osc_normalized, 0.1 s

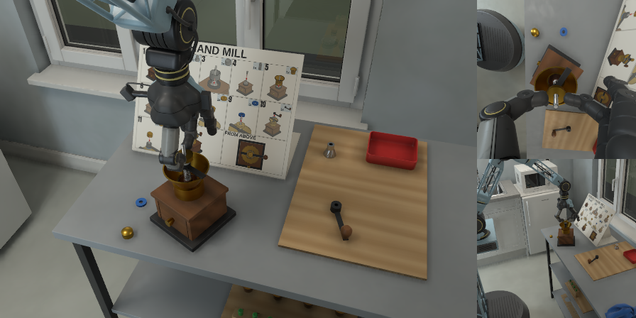R 697 2 191, 1 0 -100, 99 13 1, 25, tips 0 -26 158, 30 95 176, 0 22 160, -30 94 176. Base. Camera 107 -351 769, 70 28 -66, 35 -94 -3

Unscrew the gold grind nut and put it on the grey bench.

[0.000, 0.000, 0.000, -0.002, -0.001, 0.285, 0.86, 0.000, 0.000, 0.000, 0.000, 0.000, 0.000, 0.000, 0.000, 0.000, 0.000, 0.000, 0.000, 0.000, 0.000, 0.000]
